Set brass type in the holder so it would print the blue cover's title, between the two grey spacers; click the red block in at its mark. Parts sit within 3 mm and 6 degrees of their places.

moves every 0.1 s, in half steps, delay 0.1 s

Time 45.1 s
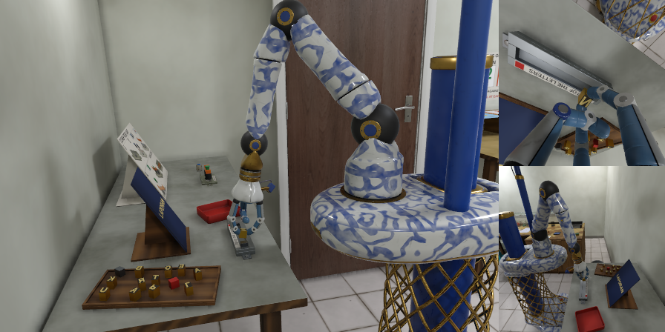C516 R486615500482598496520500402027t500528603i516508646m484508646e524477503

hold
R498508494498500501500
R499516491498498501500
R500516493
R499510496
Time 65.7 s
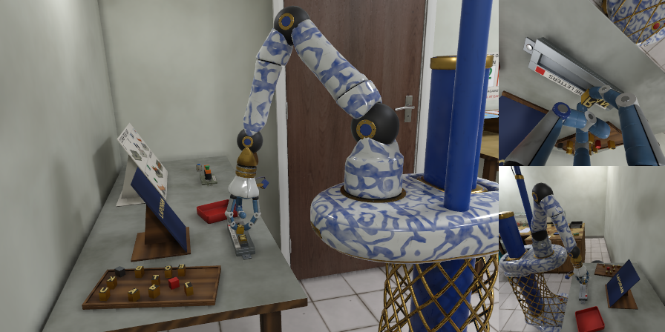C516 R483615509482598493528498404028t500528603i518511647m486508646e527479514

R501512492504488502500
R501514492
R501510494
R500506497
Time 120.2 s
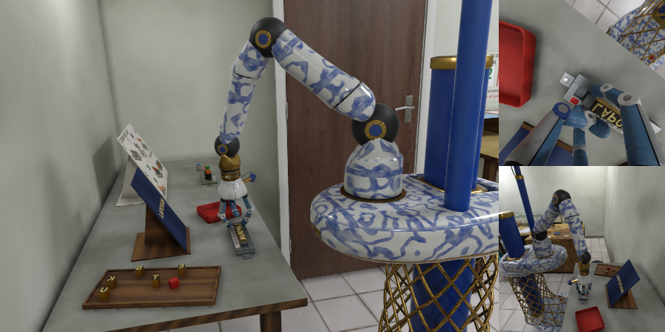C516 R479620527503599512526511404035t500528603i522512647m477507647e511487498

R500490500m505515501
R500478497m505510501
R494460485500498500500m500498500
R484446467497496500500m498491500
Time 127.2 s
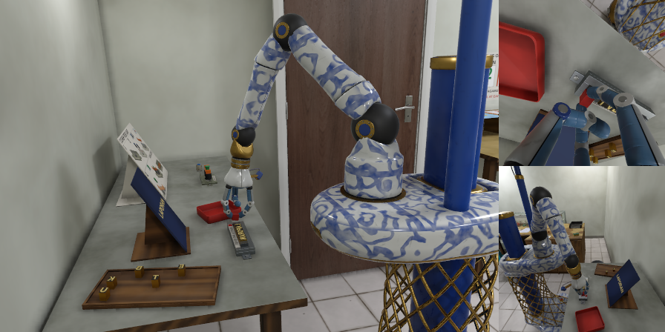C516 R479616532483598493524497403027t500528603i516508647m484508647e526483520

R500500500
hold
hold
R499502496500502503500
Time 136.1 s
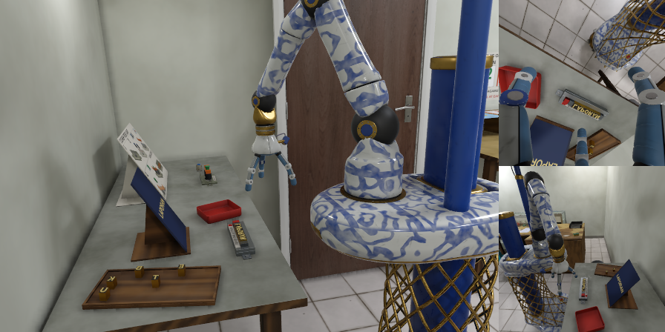C516 R506591536500600497523498403142t500418647i571541646m429541647e544466502

done
